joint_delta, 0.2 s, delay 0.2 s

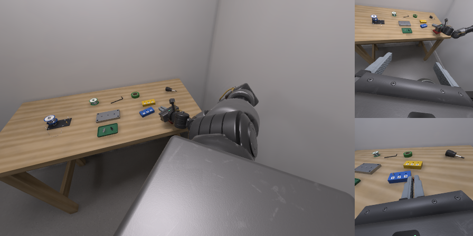R joints -31 71 -18 107 46 -35 -119, 440 -655 67, 84 -48 -27, -47 -88 9, 5. L joints 80 44 -55 140 -61 -6 -66, 425 64 318, 25 -80 -55, -95 -31 1, 110. Torso joints 745. Camera 82 -76 626, 29 -67 -69, -92 -39 0

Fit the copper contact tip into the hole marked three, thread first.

R508473502474513540532495
